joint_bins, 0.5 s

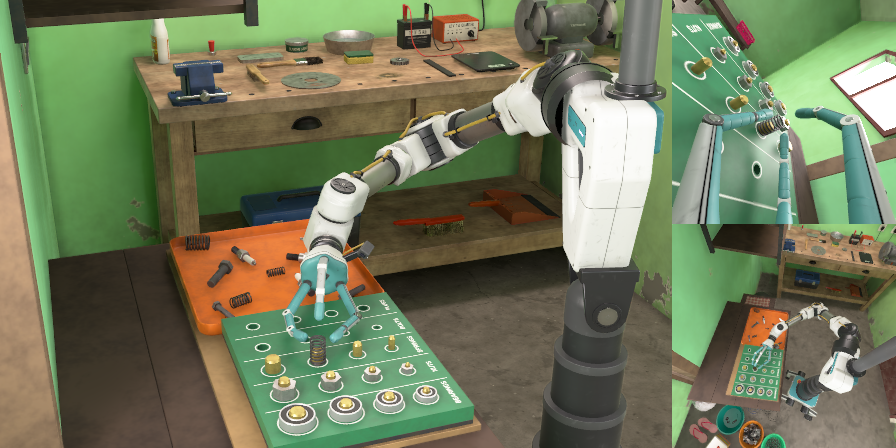R joints 49 46 -68 115 131 -28 -15, 462 123 95, 1 99 -11, 85 5 52, 40, tips 0 -26 199, 23 13 199, -23 14 199. Torso joints 358. Base. Camera 401 1334 825, 3 -91 -41, -100 -3 -1

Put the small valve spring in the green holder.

212 149 61 148 88 131 244 44 128 131 128 124 126 128 132 125 128 128 128 128 128
